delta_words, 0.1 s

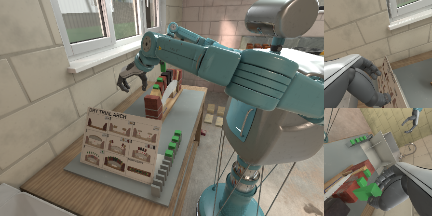R 2 294 1146, -25 95 19, -31 11 -94, 25, tips 15 27 124, 22 66 126, 5 67 125. L -109 251 592, 5 92 40, 99 1 -14, 50, tips 15 -15 124, 21 -79 125, 4 -79 125. Base. Camera 709, -1 50 86, 100 2 0

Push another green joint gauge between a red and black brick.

R left 1 down 20 away 14 tipaway 0 close 15t502517495i499488497m500495498 L right 0t500500500i500500500m500501500 B500500500
